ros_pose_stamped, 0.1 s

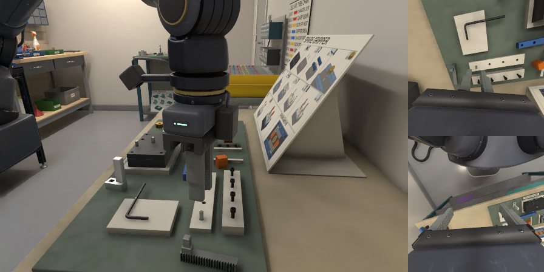R 274 -122 320, 0 0 -100, 0 100 0, 110. L 591 85 74, -1 0 -100, 3 100 0, 20. Base. Camera 693 -208 266, -29 89 -36, 95 31 -1
right_pose: {position: {x: 0.2739, y: -0.1216, z: 0.3200}, orientation: {x: 0.000, y: -1.000, z: 0.000, w: 0.001}}
right_gripper: {position: 0.1100}
left_pose: {position: {x: 0.5909, y: 0.0853, z: 0.0743}, orientation: {x: -0.017, y: -1.000, z: 0.000, w: 0.004}}
left_gripper: {position: 0.0196}
base: {forward: 0.0000, left: 0.0000, turn_left: 0.000}

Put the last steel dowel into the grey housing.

right_pose: {position: {x: 0.2736, y: -0.1215, z: 0.3200}, orientation: {x: 0.000, y: -1.000, z: 0.001, w: 0.000}}
left_pose: {position: {x: 0.5917, y: 0.0861, z: 0.0681}, orientation: {x: -0.017, y: -1.000, z: 0.001, w: 0.001}}
base: {forward: -0.0002, left: 0.0002, turn_left: 0.000}
